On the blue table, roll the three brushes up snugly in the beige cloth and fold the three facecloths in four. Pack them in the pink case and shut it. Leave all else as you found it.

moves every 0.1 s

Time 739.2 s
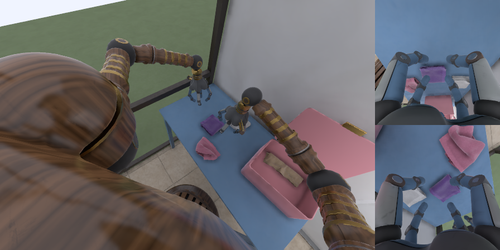C558 R563674358491599510430486570090t500445679i554500679m500554679r446500679e623626265 L524687423516597483514515598068t500544679i544500679m500456679r456500679e431574383 E535558

hold
Rt500497501i505500501m500503501r495500502
Rt500485504i521500503m500516504r476500504
Rt500467504i552500500m500535504r444500499
Rt500458500i578500482m500541500r431500487
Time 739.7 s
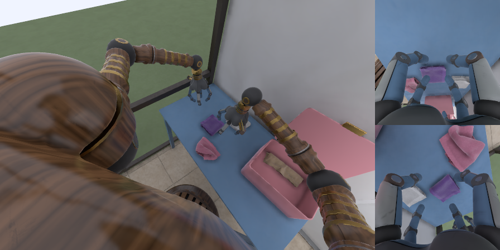C558 R563674358491599510430486570111t500434682i568500682m500565682r430500683e623626265 L524687423516597483513515598068t500544679i544500679m500456679r456500679e431574383 E535558

Rt500464496i565500477m500537496r444500481
Rm500523496
Rt500491497i514500489r484500489
Rt500498499m500504499r488500491
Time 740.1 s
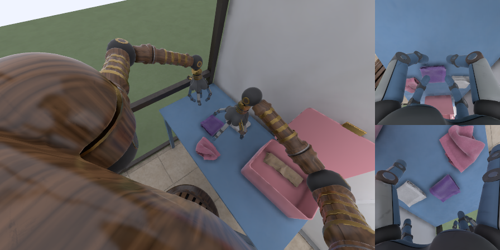C558 R563674358491599510430486570196t500393680i643500661m500608680r364500666e623626265 L524687423516597483513515598068t500544679i544500679m500456679r456500679e431574383 E535558

Rt500498499i503500497
Ri505500496
R500500500t500510500i504500496m500495500
R499504501t500514500m500489499
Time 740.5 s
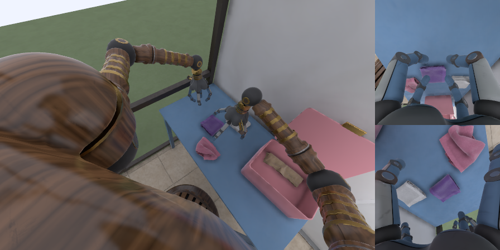C558 R563674358491599510430486570195t500393679i645500658m500608679r354500658e623626265 L524687423516597483513515598068t500544679i544500679m500456679r456500679e431574383 E535558

R498506502501501500500t500511500m500489499
R498507503t500507500m500490499
R498507503t500505500m500489500
R498507503500501501500t500504500m500488500
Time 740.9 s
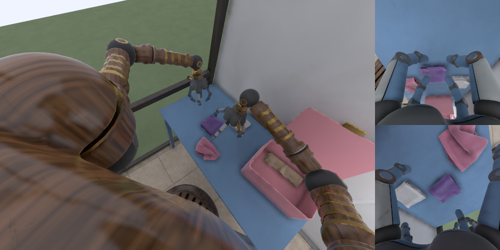C558 R562678360491599511431486571166t500407679i646500657m500593679r354500658e622627265 L524687423516597483513515598068t500544679i544500679m500456679r456500679e431574383 E535558

R499506503t500505500m500488500
R499506503t500507500m500488500
R498506503501500500500t500508500m500488500
R498507502501501500500t500508500m500488500
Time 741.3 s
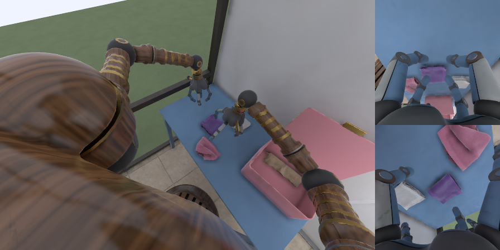C558 R561682362490599511432485571143t500415679i646500657m500577679r354500658e620628266 L524687423516597483513515598068t500544679i544500679m500456679r456500679e431574383 E535558

R498507502501501501500t500508500m500488500
R498507503t500508500m500488500
R498506503t500508500m500488500
R498507502501501500500t500508500m500488500
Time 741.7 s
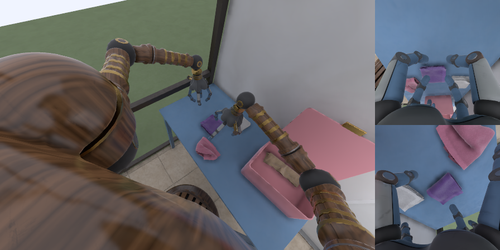C558 R560686364489599511432484572118t500425679i646500657m500563679r354500658e619629266 L524687423516597483513515598068t500544679i544500679m500456679r456500679e431574383 E535558

R498507503t500510500m500488500
R498507503t500512500m500488500
R499506503501501501500t500512500m500488500
R499506502t500512500m500488500
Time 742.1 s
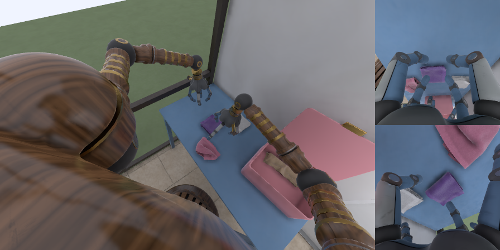C558 R559690366489599512433483573089t500440679i646500657m500548679r354500658e617630266 L524687423516597483513515598068t500544679i544500679m500456679r456500679e431574383 E535558

R498506503t500512500m500488500
R498507503t500513500m500488500
R498507503500501500500t500513500m500495500
R498506503t500513500m500495500
